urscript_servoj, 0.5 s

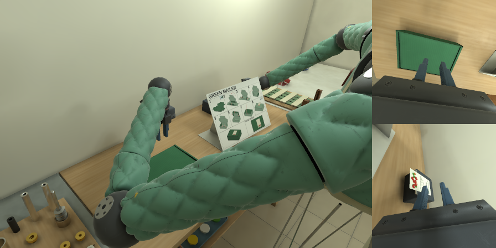R joints 54 78 -97 77 -152 -49 149, 714 -674 150, 72 67 -20, 33 -7 94, 30. L joints 51 27 -63 103 57 -102 52, 716 25 199, 0 0 -100, -21 -98 0, 30. Torso joints 874. Base. Camera 179 661 770, 47 -71 -53, -83 -56 2
servoj([0.9464, 1.3629, -1.6860, 1.3486, -2.6587, -0.8549, 2.5955]) # right
rq_move(185) # right
servoj([0.8817, 0.4722, -1.0992, 1.8056, 0.9950, -1.7856, 0.9123]) # left
rq_move(186) # left
set_torso([0.874])
set_base([0.000, 0.000, 0.0000])

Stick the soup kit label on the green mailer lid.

servoj([0.8682, 1.2914, -1.6868, 1.2920, -2.5921, -0.8701, 2.4967]) # right
servoj([0.8816, 0.4723, -1.0992, 1.8046, 0.9952, -1.7849, 0.9114]) # left
set_base([0.000, 0.000, 0.0001])
